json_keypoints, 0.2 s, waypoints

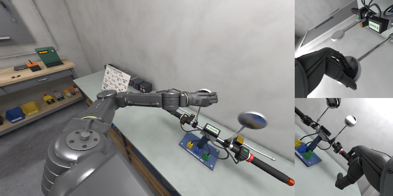R 391 -211 159, 62 16 -77, 74 19 64, 31, tips 12 9 91, 13 69 91, 5 36 62, -8 34 55, -18 32 50. L 569 114 388, 97 9 -22, -12 99 -8, 78, tips 13 8 104, 18 -83 106, 3 -82 105, -10 -78 102, -24 -78 90. Base. Head 43 40. Camera 115 58 690, 56 53 -64, 69 -73 0
{"right": {"points": [316.5, -231.0, 251.4, 371.4, -216.3, 142.7, 409.8, -206.3, 175.6], "thumb": [12.4, 8.8, 91.3], "index": [12.7, 69.4, 91.3], "middle": [5.1, 36.4, 61.9], "ring": [-8.4, 33.9, 55.4], "little": [-18.1, 32.4, 49.9]}, "left": {"points": [453.0, 103.2, 414.8, 563.8, 162.8, 384.0, 575.1, 66.2, 392.3], "thumb": [13.0, 7.7, 104.2], "index": [17.8, -82.9, 106.0], "middle": [3.4, -82.3, 105.1], "ring": [-10.1, -78.0, 102.3], "little": [-23.6, -78.1, 90.2]}, "base": [0.0, 0.0, 0.000], "head": [0.758, 0.695]}

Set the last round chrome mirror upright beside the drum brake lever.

{"right": {"points": [316.5, -231.0, 251.5, 371.4, -216.2, 142.8, 409.7, -206.3, 175.6], "thumb": [12.5, 8.8, 91.3], "index": [12.7, 69.6, 91.4], "little": [-17.7, 32.5, 49.4]}, "left": {"points": [454.5, 87.2, 412.4, 571.8, 131.2, 391.5, 573.3, 48.0, 390.6], "thumb": [12.0, -26.3, 106.2], "index": [16.7, -64.8, 108.0], "middle": [3.7, -69.4, 105.0], "ring": [-10.3, -74.2, 102.9]}}
